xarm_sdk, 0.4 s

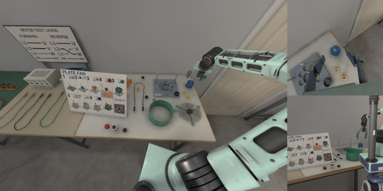R 650 -45 132, 48 -5 -88, -10 -99 0, 83. Base. Camera -8 158 630, 59 19 -79, 30 -95 0
arm.set_servo_cartesian([650.4, -45.0, 131.6, 180.0, -28.7, -5.9])
arm.set_gripper_position(512)
base.move(0.0, 0.0, 0.0)

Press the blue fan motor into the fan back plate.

arm.set_servo_cartesian([678.6, -46.5, 67.7, 180.0, -28.7, -6.4])
